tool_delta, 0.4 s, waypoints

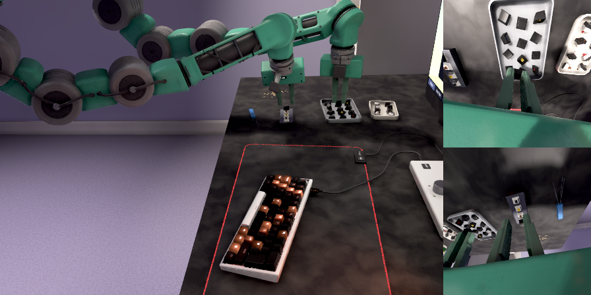R 151 494 1126, 13 94 31, -99 9 14, 23. L 306 514 1144, 0 100 0, 93 0 -37, 13. Base. Camera 561, -3 49 87, 100 7 0

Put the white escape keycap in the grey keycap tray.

R500500500 L503491521500500500487 B500500500
